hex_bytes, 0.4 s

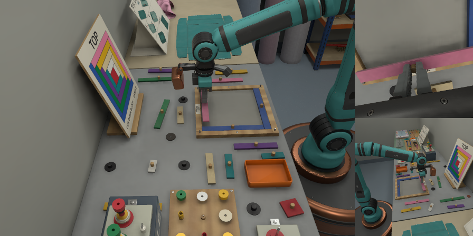R 61 708 891, 0 100 0, -2 0 -100, 10. Camera 767, -4 67 74, 100 6 0

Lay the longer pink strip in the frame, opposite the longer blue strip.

7E77F593F800800800FF8
